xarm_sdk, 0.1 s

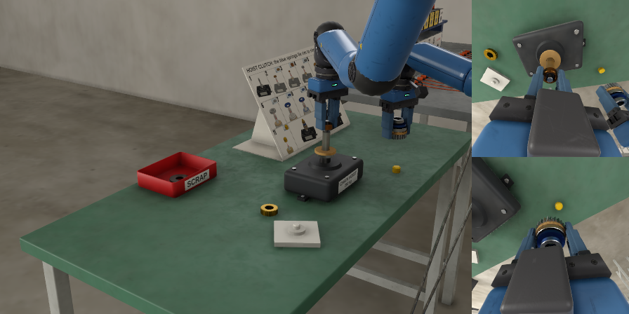R 508 -196 131, 0 0 -100, 1 -100 0, 57. L 563 1 174, 0 0 -100, 0 -100 0, 29. Base. Camera -528 917 650, 80 -47 -37, -51 -86 -1
right.set_servo_cartesian([507.5, -196.3, 130.9, 180.0, 0.0, 0.4])
right.set_gripper_position(520)
left.set_servo_cartesian([562.9, 0.7, 174.4, 179.8, 0.3, -0.1])
left.set_gripper_position(258)
base.move(0.0, 0.0, 0.0)

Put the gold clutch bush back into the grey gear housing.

right.set_servo_cartesian([507.3, -196.1, 132.4, 179.9, 0.0, 0.4])
right.set_gripper_position(430)
left.set_servo_cartesian([562.1, 0.9, 143.1, 179.7, 0.0, -0.1])
left.set_gripper_position(10)
base.move(0.1, 0.1, 0.0)
